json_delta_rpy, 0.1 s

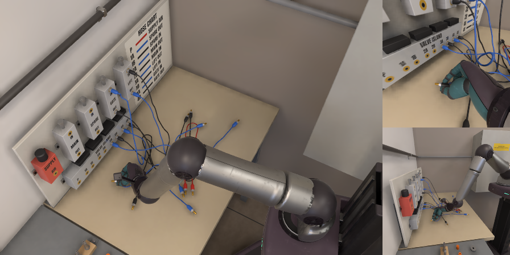R 684 -88 23, 62 11 -78, 17 -98 0, 2, tips 15 33 125, 16 58 126, 7 44 68, -10 41 61, -21 40 55. Base. Camera 245 507 1280, 16 -57 -80, -96 -27 0

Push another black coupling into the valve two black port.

{"arm": {"position": {"x": -0.2, "y": -0.5, "z": -3.0}, "grip": 0.00}}
